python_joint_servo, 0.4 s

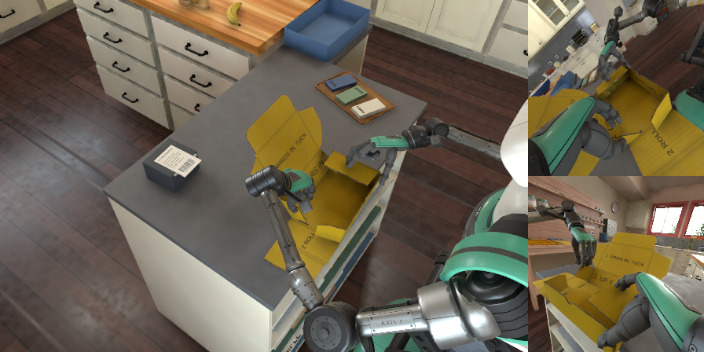R joints -10 38 0 130 70 -46 3, 412 -119 938, 11 64 -76, 88 29 38, 92, tips 15 -7 124, 23 100 125, 6 101 125, -10 40 66, -22 39 60. L joints 55 34 -41 88 91 -87 -56, 493 96 957, -3 -8 -100, 8 99 -8, 26, tips 15 -26 124, 24 -66 126, 6 -67 125, -10 -40 66, -22 -39 60. Torso joints 276. Base. Camera 157 704 1871, 39 -52 -76, -80 -59 0
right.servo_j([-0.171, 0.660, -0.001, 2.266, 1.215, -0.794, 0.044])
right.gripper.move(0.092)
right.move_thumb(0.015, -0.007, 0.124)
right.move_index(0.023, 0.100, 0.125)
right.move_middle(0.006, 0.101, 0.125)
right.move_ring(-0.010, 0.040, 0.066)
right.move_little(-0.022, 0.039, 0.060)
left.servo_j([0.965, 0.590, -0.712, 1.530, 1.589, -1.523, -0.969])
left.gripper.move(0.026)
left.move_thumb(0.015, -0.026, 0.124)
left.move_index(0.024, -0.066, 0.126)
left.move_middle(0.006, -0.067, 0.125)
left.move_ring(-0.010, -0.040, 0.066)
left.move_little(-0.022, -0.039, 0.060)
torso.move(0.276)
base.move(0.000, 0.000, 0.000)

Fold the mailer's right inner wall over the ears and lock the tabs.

right.servo_j([-0.168, 0.662, -0.006, 2.260, 1.212, -0.806, 0.054])
right.gripper.move(0.078)
right.move_thumb(0.015, -0.006, 0.124)
right.move_middle(0.004, 0.089, 0.127)
right.move_ring(-0.010, 0.040, 0.065)
right.move_little(-0.021, 0.039, 0.059)
left.servo_j([0.910, 0.597, -0.727, 1.539, 1.540, -1.461, -0.981])
left.gripper.move(0.015)
left.move_thumb(0.015, -0.032, 0.124)
left.move_index(0.024, -0.061, 0.125)
left.move_middle(0.006, -0.062, 0.125)
left.move_little(-0.021, -0.039, 0.060)
